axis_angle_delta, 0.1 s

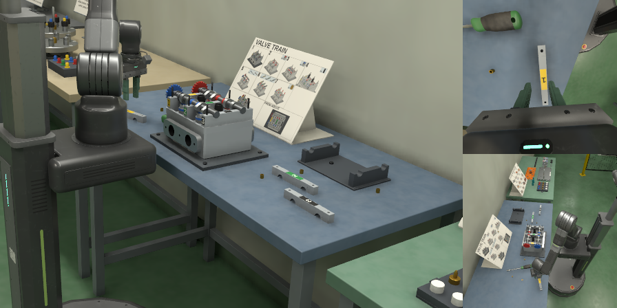R 337 355 80, 0 0 -100, -96 -27 0, 36. Base. Camera -647 -1530 695, 57 74 -36, 81 -59 5

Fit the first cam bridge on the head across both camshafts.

position: -0.1 0.0 -0.6
base: 0.0 0.0 0.0
